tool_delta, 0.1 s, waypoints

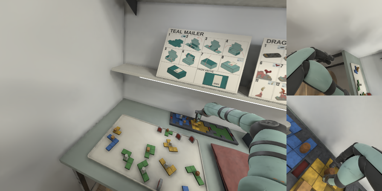R 486 489 565, -2 100 -5, 29 5 95, 10, tips 13 23 105, 13 53 106, 6 37 56. L -279 410 -208, 60 -15 78, 65 -47 -59, 81, tips 13 10 103, 18 -89 104, 3 -90 105. Base. Head -33 18. Camera 525, 6 49 87, 99 -12 0

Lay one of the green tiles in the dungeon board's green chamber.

R501499487500500501507t500496500i500507500m500499503 L500500500499499501500 B500500500 E502501
